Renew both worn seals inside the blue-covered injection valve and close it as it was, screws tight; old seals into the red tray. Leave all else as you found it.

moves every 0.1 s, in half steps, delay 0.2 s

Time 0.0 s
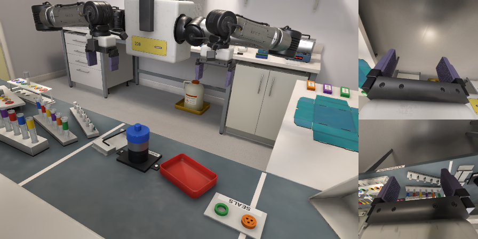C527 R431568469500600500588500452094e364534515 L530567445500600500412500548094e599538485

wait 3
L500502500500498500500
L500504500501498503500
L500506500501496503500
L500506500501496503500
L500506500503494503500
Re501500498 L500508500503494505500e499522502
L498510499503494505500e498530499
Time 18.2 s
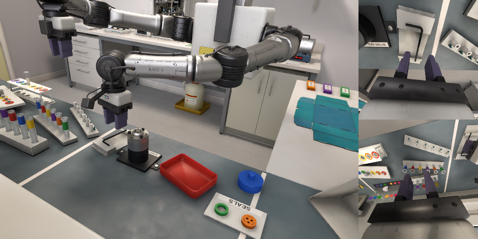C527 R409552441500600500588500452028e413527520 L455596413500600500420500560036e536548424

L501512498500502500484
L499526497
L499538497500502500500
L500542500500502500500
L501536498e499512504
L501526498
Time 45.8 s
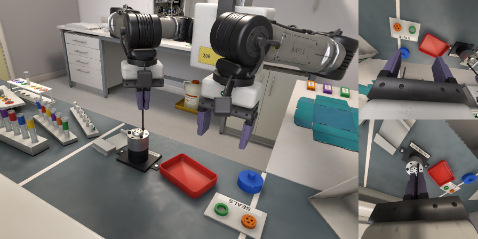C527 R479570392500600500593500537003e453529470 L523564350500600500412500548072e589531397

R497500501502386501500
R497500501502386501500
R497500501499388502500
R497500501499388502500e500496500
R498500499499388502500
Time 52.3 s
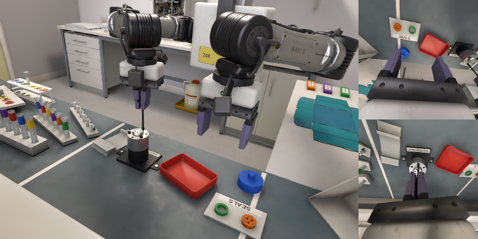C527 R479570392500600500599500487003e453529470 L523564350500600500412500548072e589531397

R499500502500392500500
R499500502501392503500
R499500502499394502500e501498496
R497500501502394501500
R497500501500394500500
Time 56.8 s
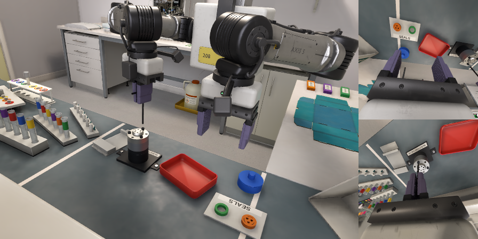C527 R479566392500600500565500424003e453526470 L523564350500600500412500548072e589531397

R495498496500542500500
R489496494500524500500
R481496487500520500500
R472496482500526500500
R466496481500530500500
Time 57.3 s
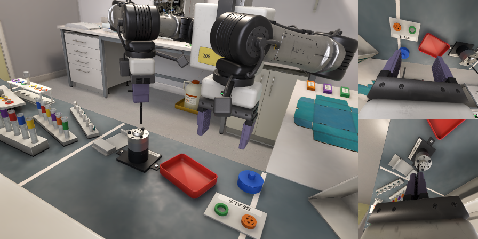C527 R477565391500600500525500403003e454524470 L523564350500600500412500548072e589531397

R470496484500528500500
R480496489500520500500
R492496493
hold
hold
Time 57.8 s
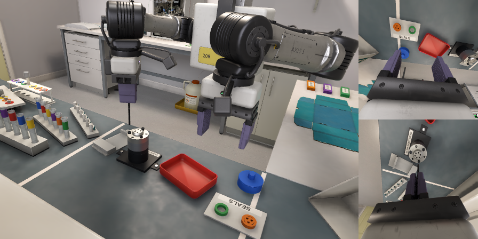C527 R470564387500600501503500400003e457525468 L523564350500600500412500548072e589531397

R500500500
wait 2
R498506499
R498512499
R498518499
R502520501
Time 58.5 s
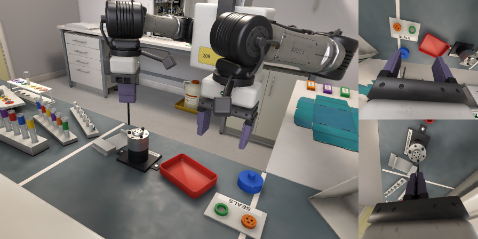C527 R470564387500600500504500400003e458525468 L523564350500600500412500548072e589531397

R502520501
R500516500
R498512499
R500508500
R500506500
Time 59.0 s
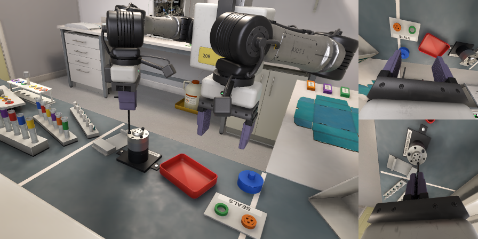C527 R470569387500600500504500400003e457527467 L523564350500600500412500548072e589531397

hold
hold
R498500499500478500500
R498500499500450500500
R500500500499422502500e500496500
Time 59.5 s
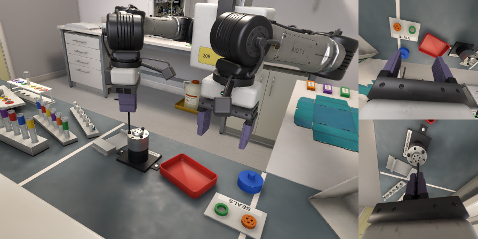C527 R470570387500600500504500400003e457528467 L523564350500600500412500548072e589531397

R500500500497404501500
R497500501500394500500
R498500499500392500500
R498500499499392502500e499500502
R500500500499392502500
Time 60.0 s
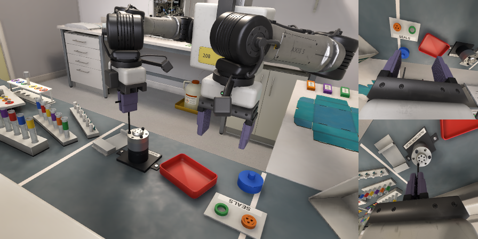C527 R470570387501600500567500426003e456529468 L523564350500600500412500548072e589531397

R498500499499392502500
R498500499500392500500e502498501
R497500501500392500500
R497500501499392502500
R497500501499392502500
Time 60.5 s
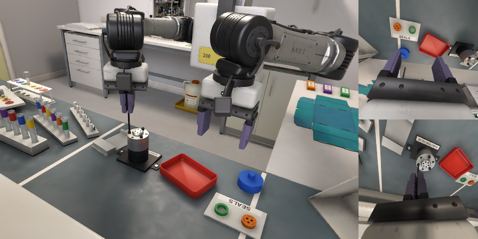C527 R470570387501600500599499515003e457529468 L524565350500600500412500548072e589531397

R497500501499392502500
R498500499499392502500e503496497
R498500499501392503500
R497500501499392502500
R497500501499392502500
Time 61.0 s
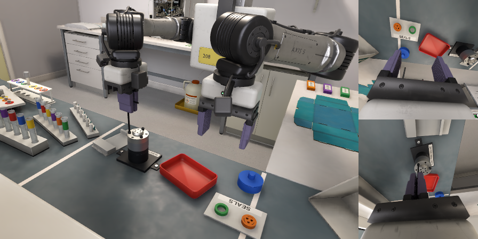C527 R470570387501600500543500590003e456530468 L524564350500600500412500548072e589531397

R497500501499392502500e497498501
R498500499499392502500
R498500499499392502500
R498500499499392502500
R498500499499392502500e503498499
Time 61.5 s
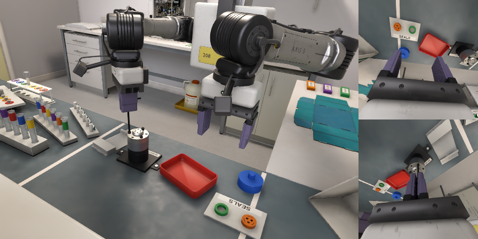C527 R470570387501600500449500586003e456530468 L524564350500600500412500548072e589531397

R498500499499394502500
R498500499499410502500
R498500499500434500500
R498498499500476500500
R498494499500512500500
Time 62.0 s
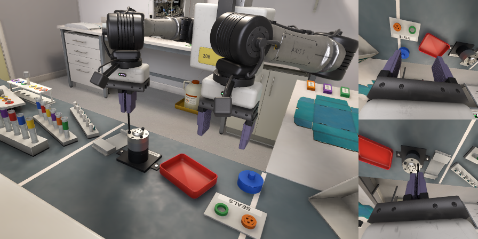C527 R470570387500600500401500510003e457531467 L524564350500600500412500548072e589531397

R500492500499518502500
R502492501499512502500
R504494501500526500500
R502498501500550500500e499492502
R500500500500578500500
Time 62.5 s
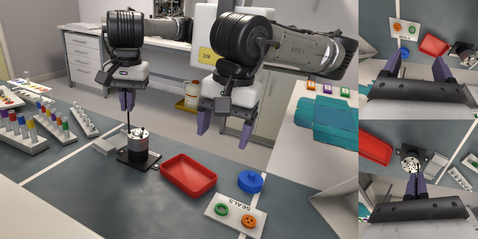C527 R470569387500600500400500507003e457530467 L523564350500600500412500548072e589531397

R500500500500598500500
R500502500500608500500
R500500500500610500500e499496502
R502500501500610500500
R500500500500610500500
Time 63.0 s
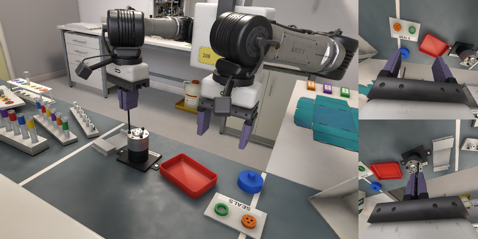C527 R471569387500600500429500571003e457530467 L523564350500600500412500548072e589531397

R500502500500610500500e499498502
R500500500500610500500
R500498500500610500500
R500500500501610498500e503494499
R500500500500610500500
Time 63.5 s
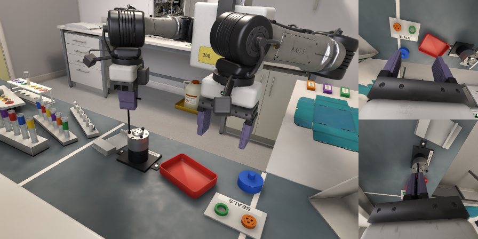C527 R471569387499600500521500598003e456529468 L523564350500600500412500548072e589531397

R500498500500610500500
R500498500500610500500
R500500500500612500500e499496502
R500500500500612500500
R500500500500610500500
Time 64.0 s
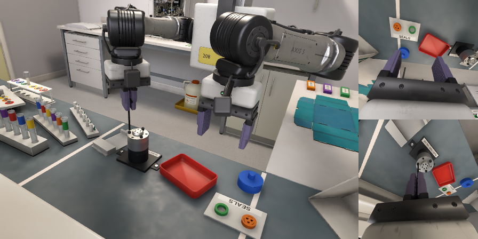C527 R471569387500600500593500536003e457528468 L523564350500600500412500548072e589531397

R500502500500610500500
R500500500500610500500e499494502
R500498500500610500500
R500498500500610500500
R500502500500610500500e499498504
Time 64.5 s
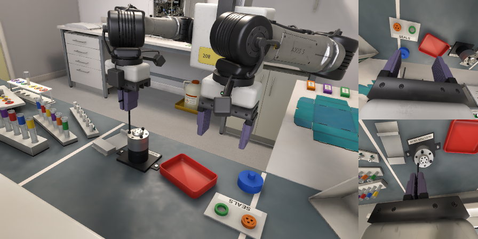C527 R471569387500600500580500440003e457528468 L523564350500600500412500548072e589531397

R500500500500610500500
R500500500500610500500
R500500500500608500500e499496504
R500500500500592500500
R500500500500568500500
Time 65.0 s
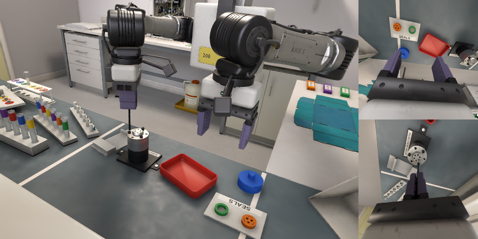C527 R471568387500600500493500400003e457527468 L523564350500600500412500548072e589531397

R500502500500538500500
R498504499
R498506499
R498508499
R500506500
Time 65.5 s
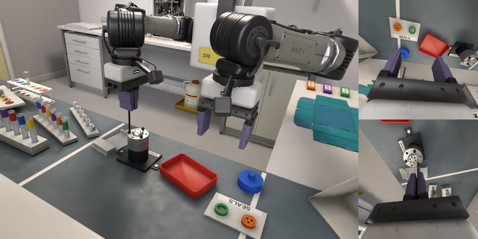C527 R471569387500600500445500417003e457527468 L523564350500600500412500548072e589531397

hold
hold
R498500499500476500500
R498500499500446500500e502494501
R500500500500418500500
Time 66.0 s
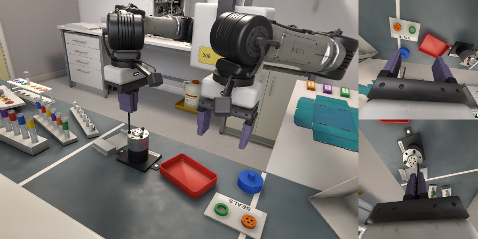C527 R470570387500600500445500416003e457527468 L523564350500600500412500548072e589531397

R500500500500400500500
R500500500499390502500
R500500500500388500500
R498500499500386500500e499500502
R498500499500386500500
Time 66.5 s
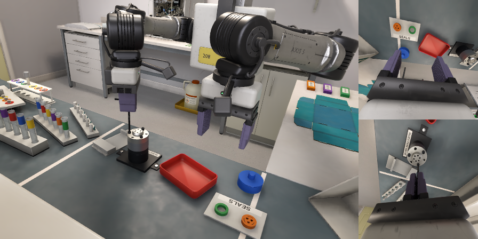C527 R470570387500600500516500401003e457528468 L523564350500600500412500548072e589531397

R500500500500386500500
R500500500499388502500
R500500500499388502500e499498502
R498500499500386500500
R498500499500386500500
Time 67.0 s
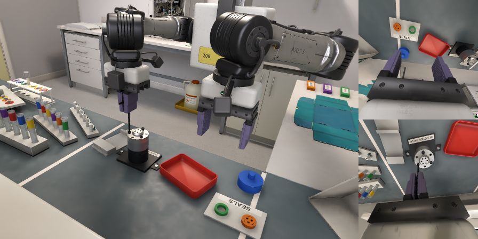C527 R471570387500600500593500462003e457529467 L523564350500600500412500548072e589531397

R500500500500386500500
R499500502499386502500e498496499
R499500502500388500500
R497500501500388500500
R498500499500388500500
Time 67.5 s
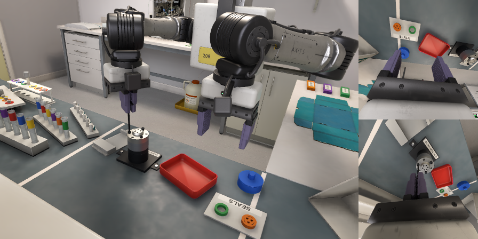C527 R471570387500600500580500560003e457529468 L523564350500600500412500548072e589531397

R500500500499386502500e499500502
R500500500499386502500
R498500499499386502500
R498500499500388500500e502498501
R498500499500388500500
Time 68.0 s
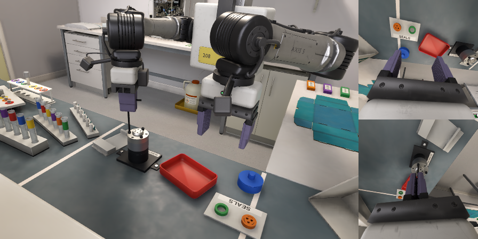C527 R471570387500600500491500600003e456530468 L523564350500600500412500548072e589531397

R498500499499386502500
R500500500499386502500
R498500499499390502500e497500503
R498500499500408500500
R498500499500434500500
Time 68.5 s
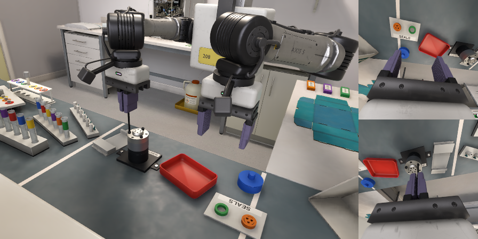C527 R471570387500600500410500544003e457530467 L524564350500600500412500548072e589531397

R498498499500474500500
R500494500500508500500
R500492500500516500500
R500492500499512502500
R500494500500528500500
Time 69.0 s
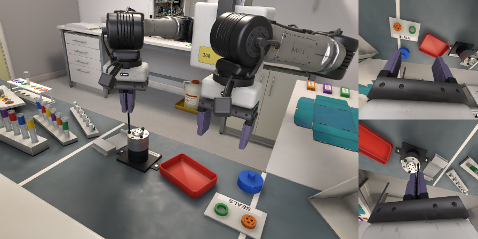C527 R470570387500600500400500501003e457530467 L524565350500600500412500548072e589531397

R500498500500550500500e502492501
R500500500500578500500
R500500500500598500500
R500500500500608500500
R500500500500610500500e499494502
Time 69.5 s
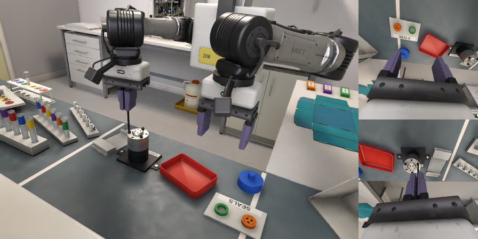C527 R470569387500600500407500537003e457529467 L524565350500600500412500548072e589531397

R500500500500610500500
R500500500500610500500
R500500500500610500500
R500500500500610500500e500496500
R500500500500610500500
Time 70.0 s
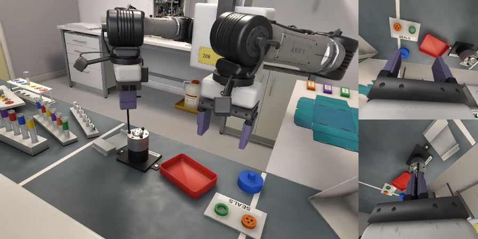C527 R470568387500600500480500598003e457529467 L523564350500600500412500548072e589531397

R500500500500610500500
R500500500500612500500
R500500500500610500500e499496502
R500500500500610500500
R500498500500610500500
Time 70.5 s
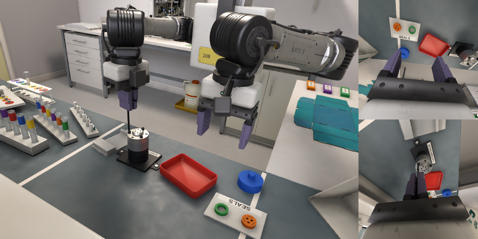C527 R470568387500600500572500569003e457529467 L523564350500600500412500548072e589531397

R500500500501612498500e502492501
R500500500500610500500
R500500500500610500500
R500500500500610500500
R500500500500610500500
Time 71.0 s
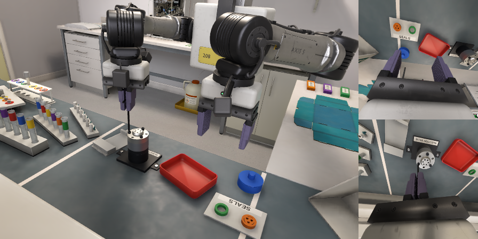C527 R470568387500600500597500477003e457527468 L524565350500600500412500548072e589531397

R500500500500610500500e499496504
R500500500500612500500
R500500500500610500500
R500500500500610500500e501492503
R500500500500606500500
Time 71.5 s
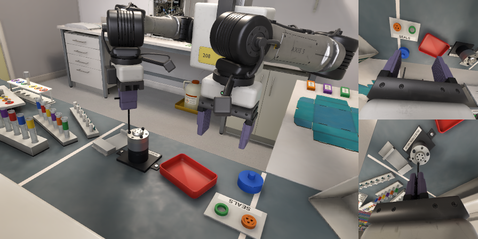C527 R470568387500600500533500406003e457527468 L523564350500600500412500548072e589531397

R500498500500590500500
R500500500500568500500
R500502500500538500500
R500504500500514500500
R500506500
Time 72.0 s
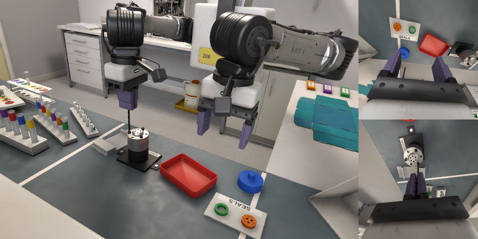C527 R470568387500600500451500413003e457526468 L523564350500600500412500548072e589531397

R500508500
R500506500
hold
hold
R500500500500476500500
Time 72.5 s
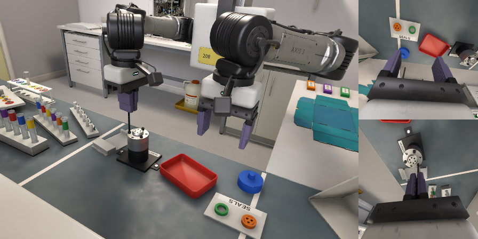C527 R470570387500600500446500416003e457527468 L523564350500600500412500548072e589531397

R500500500500448500500
R500500500500418500500e499498502
R500500500500398500500
R500500500500390500500
R500500500500388500500
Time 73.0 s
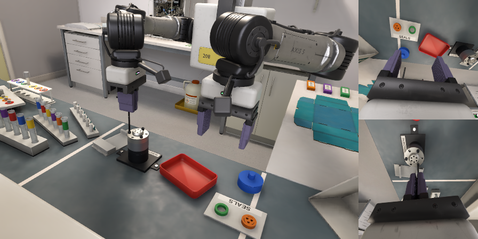C527 R470570387500600500477500403003e457527468 L523564350500600500412500548072e589531397

R498500499500388500500e499500502
R498500499500388500500
R500500500500388500500
R500500500500388500500
R500500500500386500500e499500502
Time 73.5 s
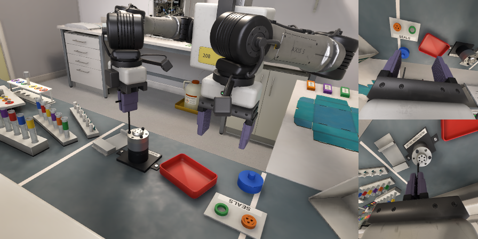C527 R470570387500600500570500429003e457528468 L523564350500600500412500548072e589531397

R500500500500388500500
R499500502499386502500
R499500502499388502500
R498500499500388500500e502496501
R498500499500388500500
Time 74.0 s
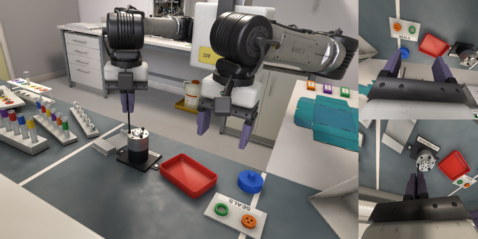C527 R471570387500600500597500523003e456529468 L523564350500600500412500548072e589531397

R500500500499386502500
R500500500499386502500
R498500499500388500500
R498500499500388500500e499500502
R498500499499388502500
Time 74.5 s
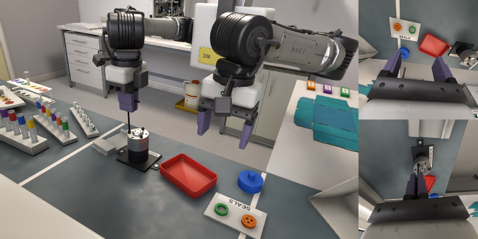C527 R471570387500600500531500595003e456529468 L524564350500600500412500548072e589531397

R498500499499386502500
R498500499499386502500e500498500
R498500499500386500500
R498500499500388500500
R498500499499392502500
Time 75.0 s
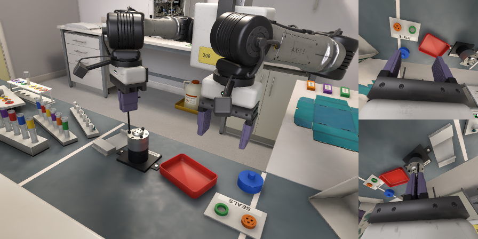C527 R471570387500600500435500576003e457530467 L524564350500600500412500548072e589531397

R500500500497408501500
R498500499498432499500e497494501
R498498499500474500500
R500494500499510502500
R502492501499518502500
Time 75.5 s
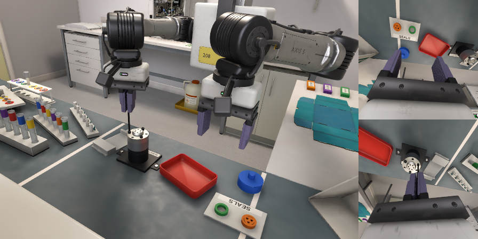C527 R470570387501600500400501500003e456530467 L523565350500600500412500548072e589531397

R502492501500512500500
R502496501500526500500
R502498501500550500500
R500500500500578500500
R500500500500598500500
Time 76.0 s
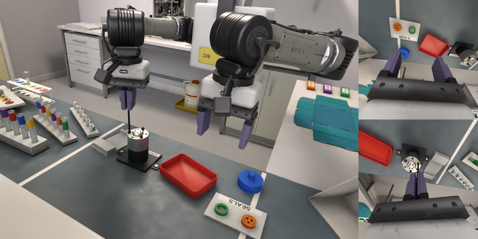C527 R471568387500600500401500513003e456529468 L523564350500600500412500548072e589531397

R500500500500608500500e499498502
R500500500500610500500
R500500500500610500500e499496502
R500502500501610498500
R500500500501610498500e502492501
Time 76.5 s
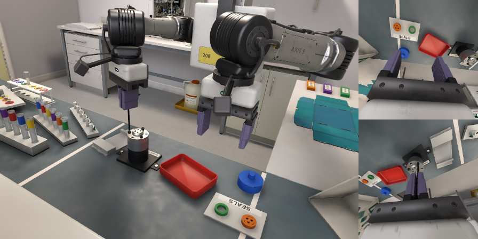C527 R471568387500600500445500583003e456529468 L523564350500600500412500548072e589531397

R500500500500610500500
R500498500500610500500
R500498500500610500500
R500500500500610500500
R500500500500610500500e500496500
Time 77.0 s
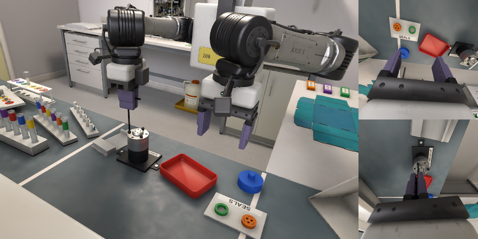C527 R471568387500600500540500592003e457528468 L523564350500600500412500548072e589531397

R500500500500610500500
R500500500500610500500
R500500500500610500500e502492501
R500500500500610500500
R500498500500612500500
